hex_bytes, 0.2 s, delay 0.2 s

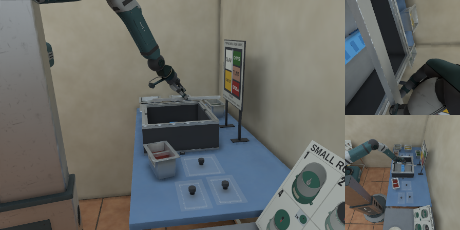R 53 300 1235, 61 78 -13, 11 8 99, 6, tips 14 33 124, 15 63 125, 7 45 62. Base. Camera 1326, -1 30 95, 100 4 0

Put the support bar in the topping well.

9309A07CF7A57EF73AFFF800800800800800800800800800800800800
